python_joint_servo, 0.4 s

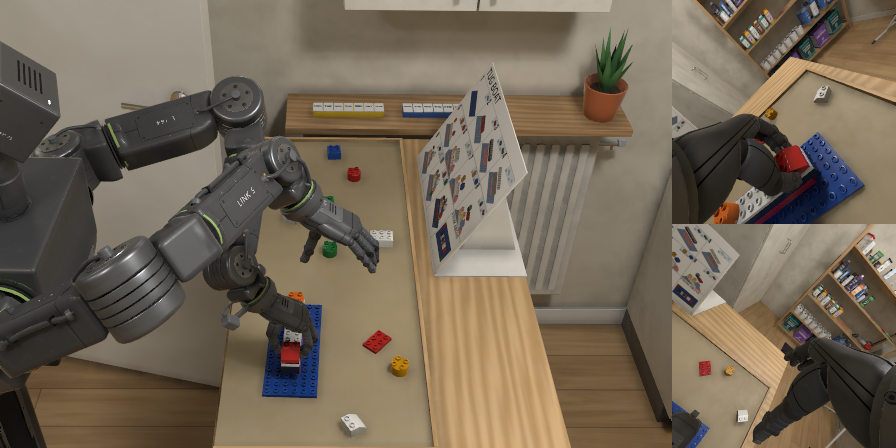R joints 131 19 -110 95 92 -71 75, 537 -10 331, 0 0 -100, 100 0 0, 81, tips 13 -10 103, 18 89 104, 3 90 105, -11 90 102, -24 88 86. L joints 104 23 -121 122 48 -70 112, 459 34 77, 0 0 -100, -100 2 0, 27, tips 13 -18 104, 20 -58 105, 5 -58 105, -8 -36 47, -18 -35 43. Torso joints 726. Base. Camera 529 -953 1172, 0 77 -64, 100 1 1
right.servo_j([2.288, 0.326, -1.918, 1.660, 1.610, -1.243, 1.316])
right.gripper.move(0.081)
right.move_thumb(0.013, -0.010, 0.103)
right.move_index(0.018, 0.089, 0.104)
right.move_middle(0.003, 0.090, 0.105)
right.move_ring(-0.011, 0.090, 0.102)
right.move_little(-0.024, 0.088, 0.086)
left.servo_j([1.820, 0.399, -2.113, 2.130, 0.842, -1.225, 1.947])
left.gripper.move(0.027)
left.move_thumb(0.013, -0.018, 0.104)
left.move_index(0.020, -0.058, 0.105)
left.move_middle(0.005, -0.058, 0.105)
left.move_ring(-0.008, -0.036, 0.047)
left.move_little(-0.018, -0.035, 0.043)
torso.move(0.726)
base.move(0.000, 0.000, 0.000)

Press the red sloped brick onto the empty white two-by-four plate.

right.servo_j([2.286, 0.325, -1.918, 1.656, 1.610, -1.242, 1.313])
left.servo_j([1.807, 0.398, -2.121, 2.123, 0.827, -1.221, 1.951])
left.gripper.move(0.011)
left.move_thumb(0.017, -0.050, 0.092)
left.move_index(0.018, -0.042, 0.100)
left.move_middle(0.005, -0.042, 0.099)
left.move_ring(-0.008, -0.036, 0.048)
